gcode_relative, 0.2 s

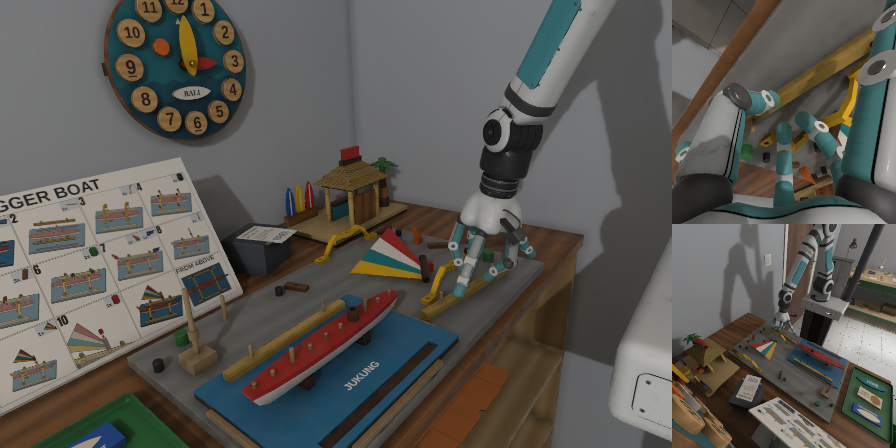R 433 -118 60, 17 0 -99, 97 -16 17, 26, tips 0 -21 147, 110 -35 132, 12 17 147, -12 17 146, -112 -36 130. Base. Camera 119 589 432, 64 -69 -35, -75 -66 -6

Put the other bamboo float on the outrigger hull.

G91 G1 X0.2 Y0.2 Z-16.6 A0.0 B0.0 C0.0 S26.3
M100 (index) 0.4 -0.9 -0.3
